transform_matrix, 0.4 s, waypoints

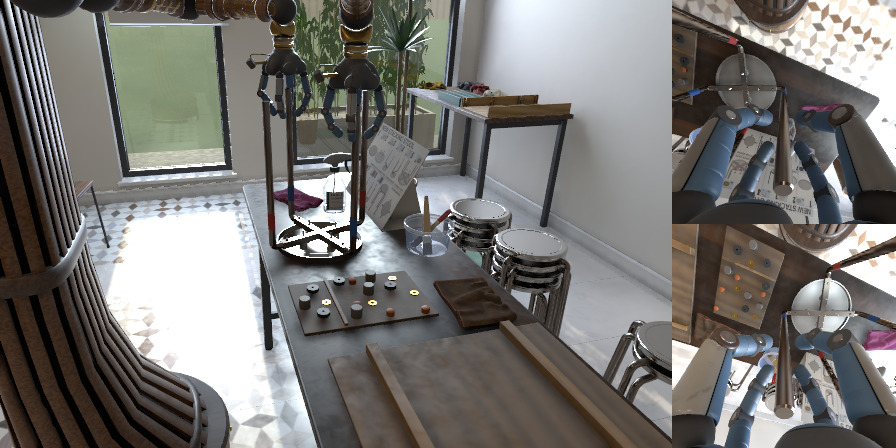R 678 4 389, 0 0 -100, 39 92 0, 51, tips 0 -36 179, 36 0 179, 0 35 179, -35 0 179. L 558 312 389, 0 0 -100, -92 40 0, 52, tips 0 36 179, 36 0 179, 0 -35 179, -36 0 179. Base. Camera 301 -1199 685, 24 88 -40, 96 -26 1
right matrix: -0.920 0.392 -0.003 0.678 0.392 0.920 0.000 0.004 0.003 -0.001 -1.000 0.389; gripper: 0.051; thumb: 0.000 -0.036 0.179; index: 0.036 0.000 0.179; middle: 0.000 0.035 0.179; ring: -0.035 0.000 0.179
left matrix: -0.397 -0.918 0.002 0.558 -0.918 0.397 0.002 0.312 -0.002 -0.001 -1.000 0.389; gripper: 0.052; thumb: 0.000 0.036 0.179; index: 0.036 0.000 0.179; middle: 0.000 -0.035 0.179; ring: -0.036 0.000 0.179
base: 0.000 0.000 0.000

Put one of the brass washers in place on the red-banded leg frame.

right matrix: -0.920 0.393 0.000 0.677 0.393 0.920 0.000 0.003 0.000 0.000 -1.000 0.504; thumb: 0.000 -0.035 0.179
left matrix: -0.397 -0.918 0.003 0.557 -0.918 0.397 0.002 0.312 -0.003 -0.002 -1.000 0.504; middle: 0.000 -0.036 0.179; ring: -0.035 0.000 0.179
